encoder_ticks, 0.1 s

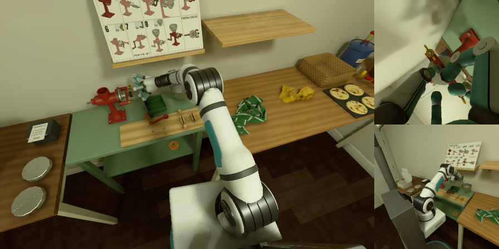R joints -12 58 69 87 58 144, 770 363 167, 22 91 -35, -98 21 -7, 20, tips 0 1 146, 26 -8 108, 16 22 108, -16 21 108, -25 -9 108. Torso joints 712. Base. Head -9 54. Camera 16 176 789, 58 -10 -81, -16 -99 0
1917,2711,2833,3042,2708,3686,20,0,1,146,26,-8,108,16,22,108,-16,21,108,-25,-9,108,712,0,0,2048,1943,2662

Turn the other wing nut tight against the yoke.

1914,2751,2748,3018,2706,3738,20,0,0,146,25,-9,108,16,21,108,-16,21,108,-25,-8,109,712,0,0,2048,1943,2662
